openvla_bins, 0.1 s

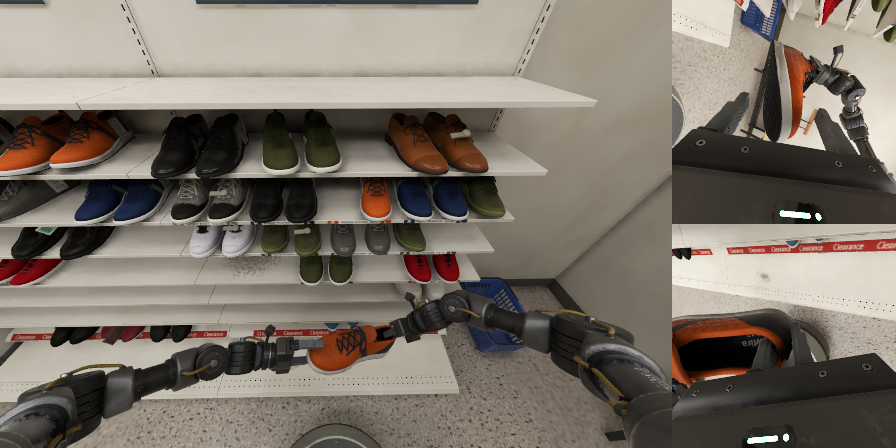R 190 386 787, -46 58 67, 86 9 51, 19. L -64 387 675, 94 12 33, 30 -78 -55, 90. Base. Head 0 42. Camera 1522, 0 -74 -67

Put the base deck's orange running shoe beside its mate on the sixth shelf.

128 128 128 128 128 128 0 135 129 130 128 128 128 207 128 128 128 128 128
